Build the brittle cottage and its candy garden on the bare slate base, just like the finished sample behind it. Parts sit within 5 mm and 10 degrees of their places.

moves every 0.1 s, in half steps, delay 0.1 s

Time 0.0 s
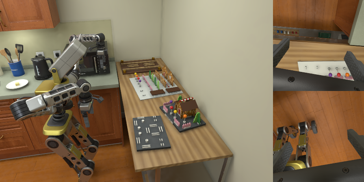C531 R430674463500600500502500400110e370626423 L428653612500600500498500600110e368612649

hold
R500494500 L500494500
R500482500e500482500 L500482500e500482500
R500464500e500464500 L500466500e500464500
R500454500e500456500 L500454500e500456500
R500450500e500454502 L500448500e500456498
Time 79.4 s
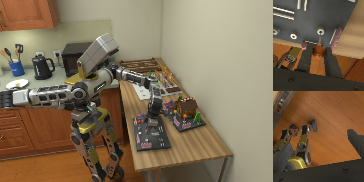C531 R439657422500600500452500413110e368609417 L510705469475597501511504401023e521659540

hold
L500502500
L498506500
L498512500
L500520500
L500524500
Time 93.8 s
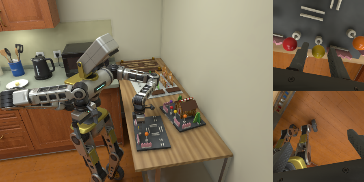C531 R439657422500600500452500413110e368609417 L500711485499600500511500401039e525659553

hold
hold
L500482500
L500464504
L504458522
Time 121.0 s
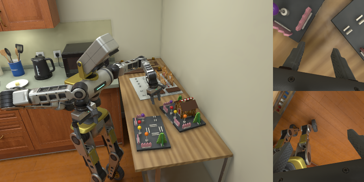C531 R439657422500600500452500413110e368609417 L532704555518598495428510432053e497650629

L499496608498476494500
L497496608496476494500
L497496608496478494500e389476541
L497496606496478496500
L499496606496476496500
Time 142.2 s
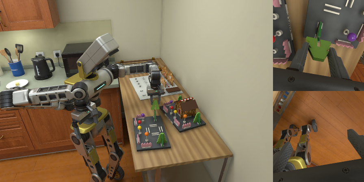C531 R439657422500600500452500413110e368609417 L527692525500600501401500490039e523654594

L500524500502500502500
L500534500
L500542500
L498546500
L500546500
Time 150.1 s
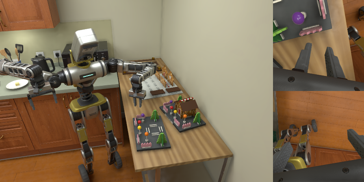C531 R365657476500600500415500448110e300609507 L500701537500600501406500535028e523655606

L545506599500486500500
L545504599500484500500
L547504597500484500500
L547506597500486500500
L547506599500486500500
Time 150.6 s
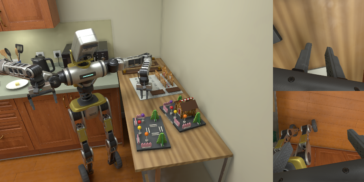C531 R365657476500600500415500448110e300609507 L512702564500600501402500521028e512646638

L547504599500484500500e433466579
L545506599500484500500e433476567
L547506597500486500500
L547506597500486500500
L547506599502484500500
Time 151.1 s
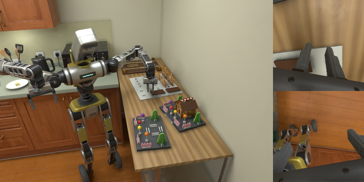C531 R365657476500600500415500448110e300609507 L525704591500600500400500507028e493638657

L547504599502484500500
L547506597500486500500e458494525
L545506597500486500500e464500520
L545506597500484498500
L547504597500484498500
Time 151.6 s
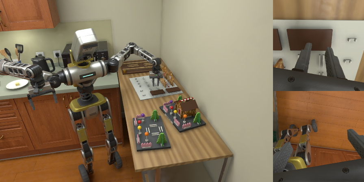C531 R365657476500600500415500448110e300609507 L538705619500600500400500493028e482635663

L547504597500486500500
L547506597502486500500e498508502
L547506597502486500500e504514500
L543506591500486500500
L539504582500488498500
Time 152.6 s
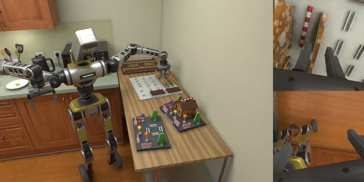C531 R365657476500600500415500448110e300609507 L556707658500600500403500474028e486639662

hold
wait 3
L500500498
hold
hold
hold
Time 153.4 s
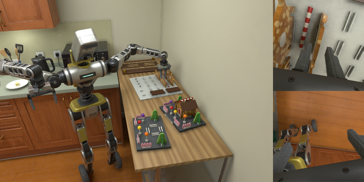C531 R365657476500600500415500448110e300609507 L556708657500600500403500474028e486639662

L502512502
L502522502
L500530500
L500532500
L500522500
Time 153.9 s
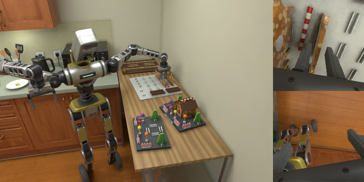C531 R365657476500600500415500448110e300609507 L556714657500600500403500474028e487640661

L500512500
hold
hold
L500500500500500500479
hold
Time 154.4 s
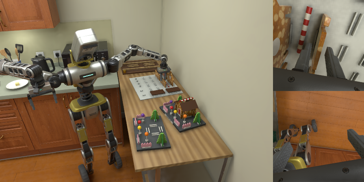C531 R365657476500600500415500448110e300609507 L556715657500600500403500474010e487641661

hold
hold
hold
L500500500500500500497
L500500500500500500505
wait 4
L500484500
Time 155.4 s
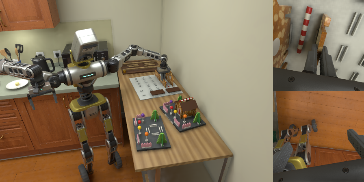C531 R365657476500600500415500448110e300609507 L556715657500600500403500474007e487641661

L500468498e492498504
L496468484
L494474464500502500500
L489476436500510500500
L485476410500520500500
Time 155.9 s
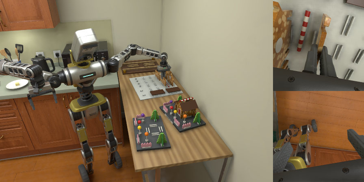C531 R365657476500600500415500448110e300609507 L556708652500600500403500475007e485638662

L481476398500526500500
L481476394498530500500
L481478392498532502500e522504488
L481478392500530502500e530512484
L481480392500530500500
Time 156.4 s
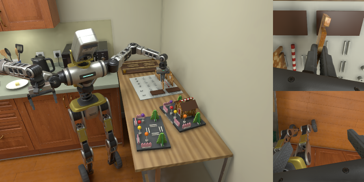C531 R365657476500600500415500448110e300609507 L550702623500600500400500502007e490637659

L481480392500530500500
L481480392498530500500
L481482392498530500500
L481482392500530500500
L481482392500532500500
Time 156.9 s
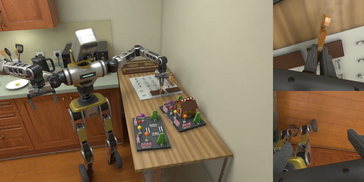C531 R365657476500600500415500448110e300609507 L545696593501600500405500530007e502641649

L481482392500530502500
L481484392500530502500
L481486392498530500500
L481486390498530500500
L481486392500530500500
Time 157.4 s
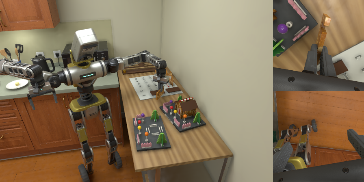C531 R365657476500600500415500448110e300609507 L540692564500600500418500557007e517649628

L479488392500532500500e535520402
L479488390500530498500
L481488390500530498500
L481492392498530500500
L481496392498530500500
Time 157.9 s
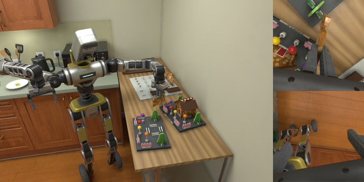C531 R365657476500600500415500448110e300609507 L534688533500600500438500578007e524654599

L479498390500530500500
L479500390500532500500e485486398
L481506390498532500500e479476402
L483512392498530498500e469486402
L483526398498530498500
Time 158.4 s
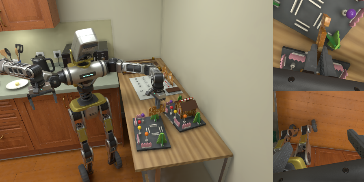C531 R365657476500600500415500448110e300609507 L529689503500600500463499593007e519651570

L483542406498530500500
L487564432498526500500
L493574460500522500500
L500564482500516500500
L502544496498508500500
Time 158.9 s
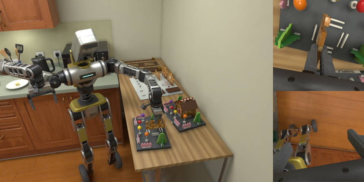C531 R365657476500600500415500448110e300609507 L525704484500600501487499599007e510655554

L500522500
hold
hold
L500504500
L500510502502500500500
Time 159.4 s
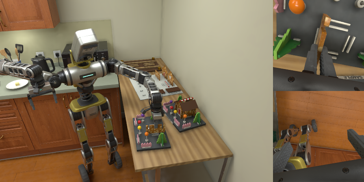C531 R365657476500600500415500448110e300609507 L525708484500600500489500599007e510657555

L500518502
L500520500
L500516500
L500510500
hold
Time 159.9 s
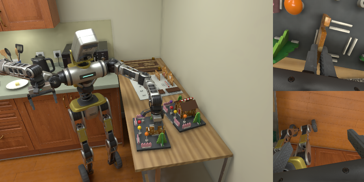C531 R365657476500600500415500448110e300609507 L525712484500600501489499599007e510659554

hold
L500500500500500500515
hold
hold
hold
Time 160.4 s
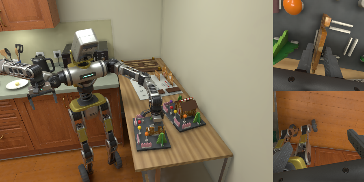C531 R365657476500600500415500448110e300609507 L525713484500600501489499599022e510659554

hold
hold
L500484500
L500466502
L502452518500496500500
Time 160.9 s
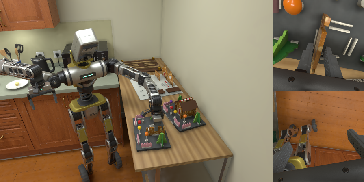C531 R365657476500600500415500448110e300609507 L525709484500600500489500599022e510657555

L505452540500492500500
L509462570502486498500
L511474594504478498506
L511484606504474498500
L511490608504474498500
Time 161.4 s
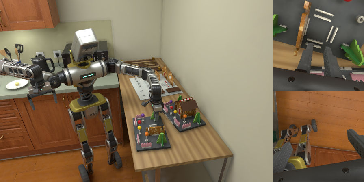C531 R365657476500600500415500448110e300609507 L527700501502600502476499597028e520655574

L511494610504474500500
L511498610504474500500
L511500610504474498500
L511500610506474498500
L511502610506474500500
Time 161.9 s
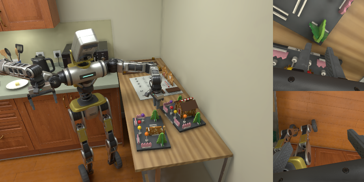C531 R365657476500600500415500448110e300609507 L530699532503600505453497588028e524654603

L511502608504474500500
L511502608504474498500
L511502608504474498500
L511504610504474498500
L511504608504474498500
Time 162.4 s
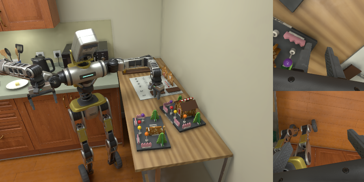C531 R365657476500600500415500448110e300609507 L533699562503600509432495574028e517649630

L511504608504474498500
L511504608504474498500
L511506608504474498500
L511506608504474498500e441478563
L511506608504474498500
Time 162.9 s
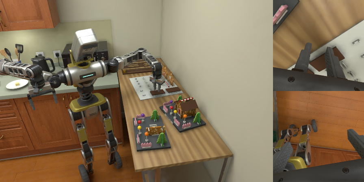C531 R365657476500600500415500448110e300609507 L536701592502599513416495554028e501641650

L511504608504474498500
L511506608506474498500
L511506608504474498500e446486535
L511506608504474498500e446492533
L509506608504474498500e454494525
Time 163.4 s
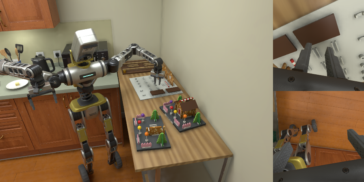C531 R365657476500600500415500448110e300609507 L539702622500599517405495531028e485637661

L511506608504474498500
L511506608504474496500
L511508608504474496500
L511506608504474498500e480500508
L511506606504474498500e488506506
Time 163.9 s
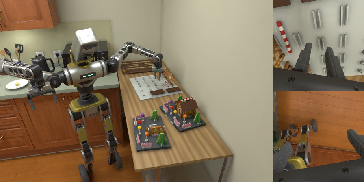C531 R365657476500600500415500448110e300609507 L542704652498598520400497506028e477635665

L509508606504474498500e494508504
L509508608506476498500e500512502
L511508606506476498500
L511508598504476496500
L511506588504480496500
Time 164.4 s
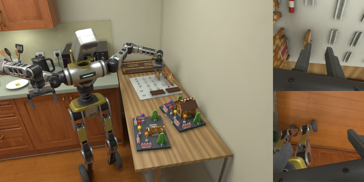C531 R365657476500600500415500448110e300609507 L545706681494597522402498482028e478638665

L507504566502488498500
L505502540502494500500
L502502518
L502500504
L502500500
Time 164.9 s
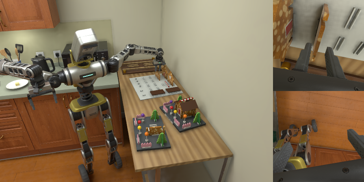C531 R365657476500600500415500448110e300609507 L546707694493597523404500473028e481640664

hold
L500502500
L502512500
L502522500500500498500
L502530500
L500532500
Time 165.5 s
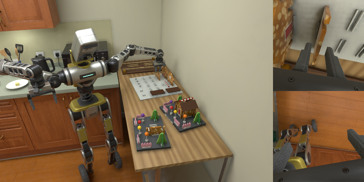C531 R365657476500600500415500448110e300609507 L547712694494597523404501474028e482642664

L500524500
L500512500
hold
hold
L500500500500500500478
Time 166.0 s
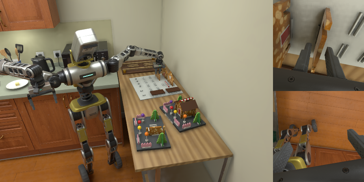C531 R365657476500600500415500448110e300609507 L547715694494597523404501474028e482643664

hold
hold
hold
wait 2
L500486500
L500472496e492492502
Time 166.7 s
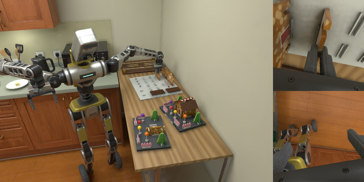C531 R365657476500600500415500448110e300609507 L547715694494597523404501474007e482643664

L496472480e488492506
L494478462500498500500
L491480436500492500500
L489478412500486500500
L487476400500482500500
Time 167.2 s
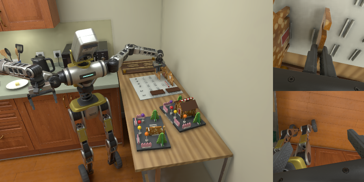C531 R365657476500600500415500448110e300609507 L545708683493597523405501470007e478638665

L487476396500478502500
L487476396498476502500e506492496
L487478396498478500500e508498496
L487478396500478500500e516496492
L485478396500478500500e524496488
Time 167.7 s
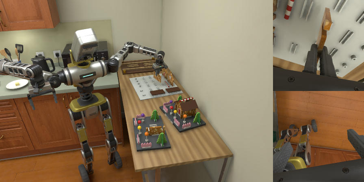C531 R365657476500600500415500448110e300609507 L541701655489597521413501451007e480635664

L487478396500478500500e528500486
L487480396500476500500e536504482
L487480396498476502500e538504480
L487480396498478500500e542508475
L487480396500478500500e546514471
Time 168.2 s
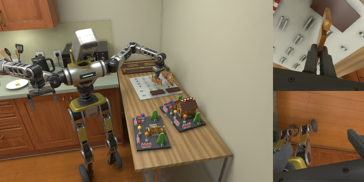C531 R365657476500600500415500448110e300609507 L538695626484597518425500434007e490635658

L487480396500478500500e550520467
L487482396500478500500
L487482394500476500500
L485484394500476500500
L487484394498478500500
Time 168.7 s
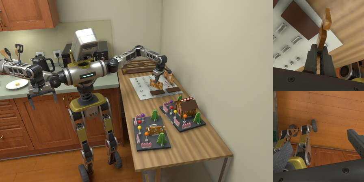C531 R365657476500600500415500448110e300609507 L534690597481597515441501419007e505641646

L487484396498478500500
L487486396500478500500
L487488394500478500500
L487488394500478500500
L487488394500478500500
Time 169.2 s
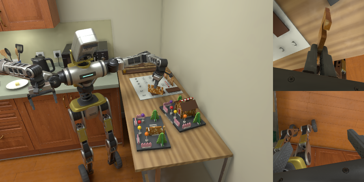C531 R365657476500600500415500448110e300609507 L530686568478597510459500409007e518650625

L487490394500476500500
L487494394500476500500e521514408
L487498392498478500500e515496412
L487500392498478500500e509484416
L487504394500478500500e503488412
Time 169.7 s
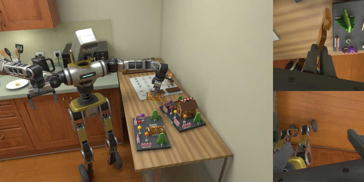C531 R365657476500600500415500448110e300609507 L527685538476597505479500402007e524652600

L487512396500478498500
L487524398498478498500
L489540408498478500500
L491558422500480500500
L495574448500482500500
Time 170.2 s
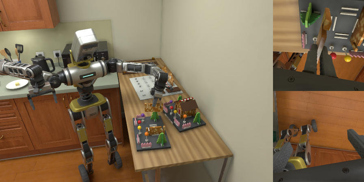C531 R365657476500600500415500448110e300609507 L523691511475597500500500400007e521654578

L498580472498482500500
L500564490498488498500
L500542500
L500520502
hold
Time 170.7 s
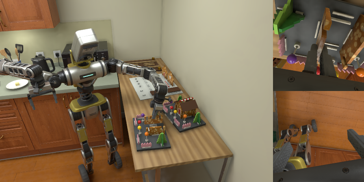C531 R365657476500600500415500448110e300609507 L523707505476597498511500401007e520660577

hold
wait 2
L500506500
L500512500500498502500
L500516500
L500518500
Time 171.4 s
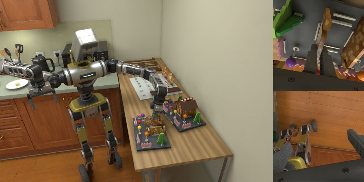C531 R365657476500600500415500448110e300609507 L523709505476597497511500401007e520661577

L500516500
L500510500
L500504500
hold
hold
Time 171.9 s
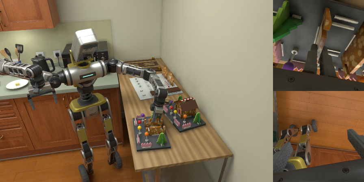C531 R365657476500600500415500448110e300609507 L523712505475597497511500401007e520662577

L500500500500500500515
hold
hold
hold
hold
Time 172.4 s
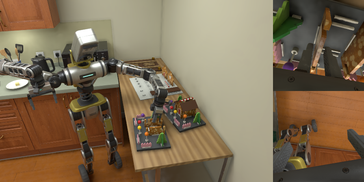C531 R365657476500600500415500448110e300609507 L523712505476597497511500401022e520662577

hold
hold
hold
hold
hold
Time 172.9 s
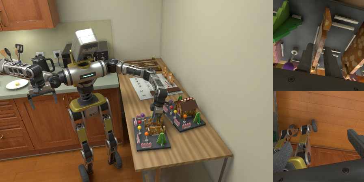C531 R365657476500600500415500448110e300609507 L523712505476597497511500401022e520662577

hold
hold
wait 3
L500482500
L502462502
L506450518500500498500
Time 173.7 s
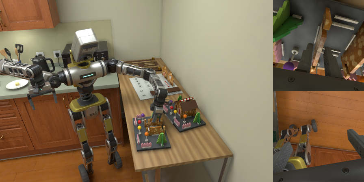C531 R365657476500600500415500448110e300609507 L523710505475597497511500401022e520660577

L513446540500500496500
L523452566500498494500
L531464590502498492514
L533476602502498492500
L533482604502496492500
